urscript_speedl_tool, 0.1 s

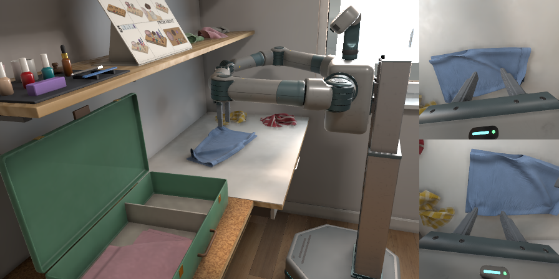R 46 567 1830, -12 99 8, -53 1 -85, 65. L 39 565 1619, -1 100 1, -53 0 -85, 66. Base. Camera 738, -2 38 93, 100 7 0

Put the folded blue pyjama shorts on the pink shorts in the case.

speedl(in_tool([-0.063, 0.170, 0.080, 0.03, -0.11, 0.06]), a=5) # right
rq_move(116) # right
speedl(in_tool([0.091, -0.115, 0.078, 0.00, -0.20, 0.12]), a=5) # left
rq_move(115) # left
set_base([0.000, 0.000, 0.00])
